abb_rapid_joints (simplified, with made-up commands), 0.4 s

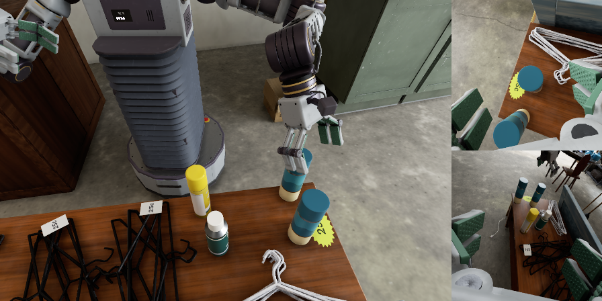R joints 36 38 -13 123 -87 85 -28, 489 -93 492, 15 83 -54, 99 -12 9, 112. L joints 56 68 -48 93 51 -85 -119, 655 550 341, 38 34 -86, 68 -74 1, 112. Torso joints 190. Camera 1003 382 730, -68 -5 -73, -6 100 -2
T_ROB_R: MoveAbsJ [36.2,37.9,-13.4,123.1,-86.7,85.4,-28.3], v10, fine, tool0;
T_ROB_R: g_MoveTo 111.9;
T_ROB_L: MoveAbsJ [56.4,67.7,-48.2,92.9,51.4,-85.2,-119.2], v10, fine, tool0;
T_ROB_L: g_MoveTo 112.0;
Set_torso [189.6];

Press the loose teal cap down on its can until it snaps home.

Stop;
